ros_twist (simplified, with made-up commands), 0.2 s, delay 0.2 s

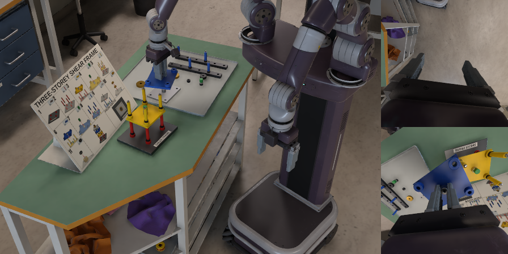R 370 -381 1001, -1 0 -100, 99 16 -1, 16. L 462 213 1035, 0 0 -100, 0 100 0, 94. Base. Camera 1354 778 2031, -53 -55 -65, -70 71 -2

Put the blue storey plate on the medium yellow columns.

right_twist: {linear: {x: 0.090, y: 0.002, z: -0.002}, angular: {x: 0.02, y: -0.03, z: -0.57}}
right_gripper: {position: 0.000}
left_twist: {linear: {x: 0.000, y: 0.000, z: 0.000}, angular: {x: 0.00, y: 0.00, z: 0.00}}
left_gripper: {position: 0.094}
cmd_vel: {linear: {x: 0.000, y: 0.000}, angular: {z: 0.00}}
